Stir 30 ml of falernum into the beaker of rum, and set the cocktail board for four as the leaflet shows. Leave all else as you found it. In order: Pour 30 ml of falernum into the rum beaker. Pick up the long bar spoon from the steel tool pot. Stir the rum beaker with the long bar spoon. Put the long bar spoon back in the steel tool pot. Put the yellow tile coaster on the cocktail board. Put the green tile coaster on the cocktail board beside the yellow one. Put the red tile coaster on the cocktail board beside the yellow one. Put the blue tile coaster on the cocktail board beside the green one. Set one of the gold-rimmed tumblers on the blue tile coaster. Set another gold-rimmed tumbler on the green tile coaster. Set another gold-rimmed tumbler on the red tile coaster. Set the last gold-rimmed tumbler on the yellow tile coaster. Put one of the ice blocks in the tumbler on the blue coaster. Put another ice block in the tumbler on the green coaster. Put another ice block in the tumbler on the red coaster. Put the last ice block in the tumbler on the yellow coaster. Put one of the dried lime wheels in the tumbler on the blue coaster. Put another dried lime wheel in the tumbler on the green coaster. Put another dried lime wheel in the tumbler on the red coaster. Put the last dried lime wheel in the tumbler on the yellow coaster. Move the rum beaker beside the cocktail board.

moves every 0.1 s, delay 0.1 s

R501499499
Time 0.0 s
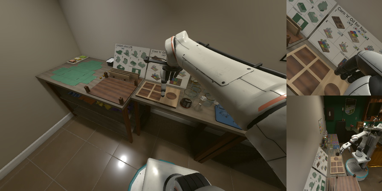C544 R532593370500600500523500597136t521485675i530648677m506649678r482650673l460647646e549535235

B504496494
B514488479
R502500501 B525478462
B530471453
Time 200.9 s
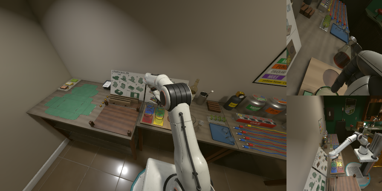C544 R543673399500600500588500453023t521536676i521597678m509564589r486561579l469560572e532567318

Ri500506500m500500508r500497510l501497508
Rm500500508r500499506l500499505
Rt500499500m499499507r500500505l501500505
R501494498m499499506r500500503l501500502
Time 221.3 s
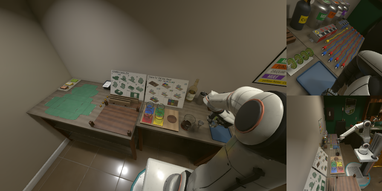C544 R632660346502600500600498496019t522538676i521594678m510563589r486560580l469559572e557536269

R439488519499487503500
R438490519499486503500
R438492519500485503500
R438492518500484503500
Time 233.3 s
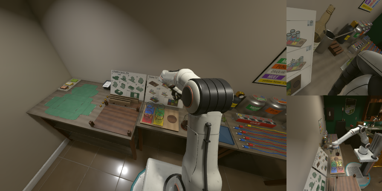C544 R571655402504600499599496513000t521556676i523577678m509564590r486560579l469559573e544549300

R436492512501487502500
R436493511501487502500
R436494511501487502500
R437496511501487502500
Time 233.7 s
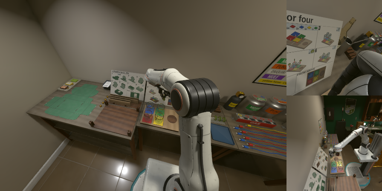C544 R543652407503600500595497532000t521556676i523577678m509564590r486560579l469559573e536549299

R436499510501487502500
R440505509501487503500
R454518507500490503500
R473530504499494502500
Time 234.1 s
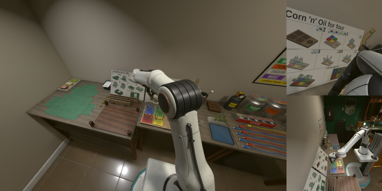C544 R516654411502600501587498549000t521556676i523577678m509564590r486560579l469559573e527552301

R489530501
R497521499
R501509499
hold
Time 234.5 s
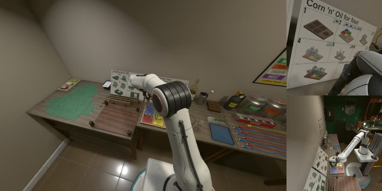C544 R511665412501600499585500552000t521556676i523577678m509564590r486560579l469559573e523556305

hold
hold
hold
hold
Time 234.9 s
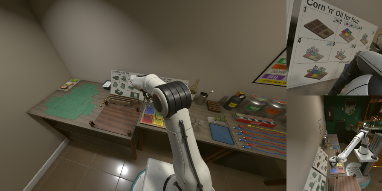C544 R511665412500600500585500552000t521556676i523577678m509564590r486560579l469559573e523556305

R502499498
hold
hold
R501499499
